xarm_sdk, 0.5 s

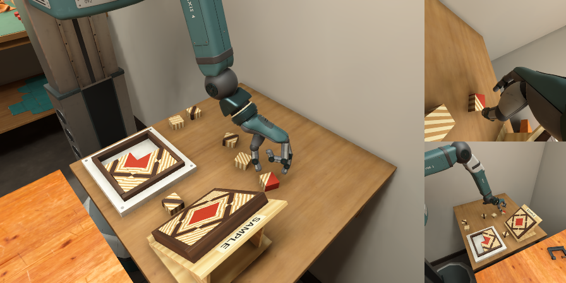R 690 68 61, 29 -22 -93, 88 44 17, 30, tips 15 16 124, 16 78 126, 6 43 74. Base. Camera 913 -381 575, -51 54 -67, 73 68 0
arm.set_servo_cartesian([690.2, 68.1, 60.8, 169.8, 18.9, 112.9])
arm.set_gripper_position(262)
arm.move_thumb(15.3, 15.8, 124.2)
arm.move_index(15.5, 77.8, 125.7)
arm.move_middle(6.3, 43.2, 74.0)
base.move(0.0, 0.0, 0.0)

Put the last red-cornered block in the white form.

arm.set_servo_cartesian([688.7, 70.8, 57.7, 179.7, 39.3, 137.8])
arm.set_gripper_position(263)
arm.move_thumb(15.4, 15.9, 124.2)
arm.move_middle(6.3, 43.3, 73.7)
